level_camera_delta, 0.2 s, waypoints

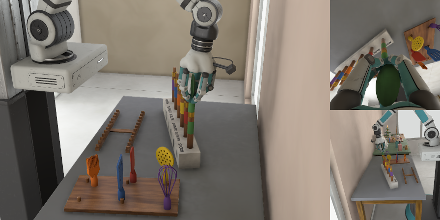R 80 449 1099, -14 99 1, -98 -14 -11, 2, tips 0 -8 143, 11 -2 145, 6 8 144, -6 8 144, -11 -3 144. Base. Camera 669, 0 41 91, 100 0 0

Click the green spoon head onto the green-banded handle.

R496524501500500501504t500514491i475507481m485480482r515480481l525507481 B501500500
